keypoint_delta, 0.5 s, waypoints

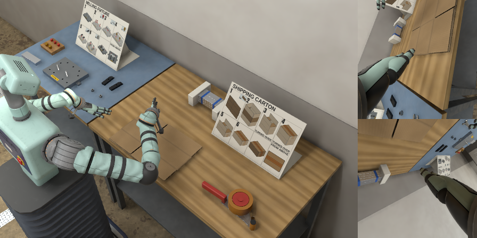R -123 1399 1420, 78 0 62, -57 41 71, 25, tips 46 87 63, 22 120 81, 3 129 86. L -516 1548 1483, -9 98 17, -97 -5 -22, 25, tips 46 -87 63, 22 -120 81, 3 -129 86. Base. Camera 1643, -4 73 68, 100 5 0

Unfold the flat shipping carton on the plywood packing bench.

R519540459427450569434471541t500500500i500499501 L497517497487494515497500505t500501500i500501501m500500500
